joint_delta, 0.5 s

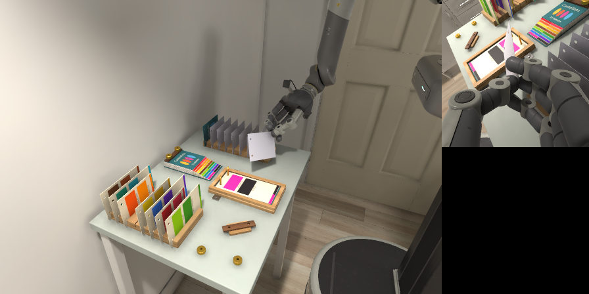R joints 36 59 7 120 69 61 -83, 520 8 126, 41 74 -54, 71 -63 -31, 0, tips 0 -6 174, 30 -4 173, 0 12 179, -30 -3 173. Torso joints 893. Base. Camera 369 869 599, 32 -79 -53, -93 -37 -1

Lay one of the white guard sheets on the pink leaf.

R503585535530615558610500t500514493i500500500m500481492r500500500 B500500500
